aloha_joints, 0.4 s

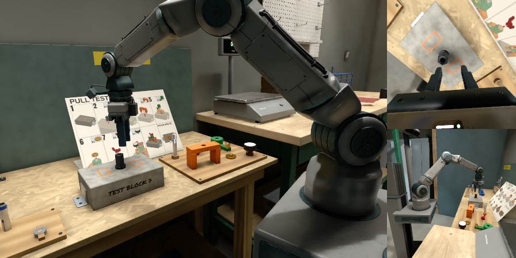R joints -43 41 -37 81 25 66 142, 609 204 141, 1 0 -100, 65 -76 1, 41. Torso joints 463. Base. Camera -7 603 355, 62 -74 -25, -77 -64 -2
[-0.758, 0.711, -0.648, 1.406, 0.440, 1.159, 2.485, 0.37, 0.463, 0.000, 0.000, 0.000]

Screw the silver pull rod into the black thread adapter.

[-0.580, 0.630, -0.493, 1.431, 0.300, 1.154, 1.734, 0.37, 0.463, 0.000, 0.000, 0.000]
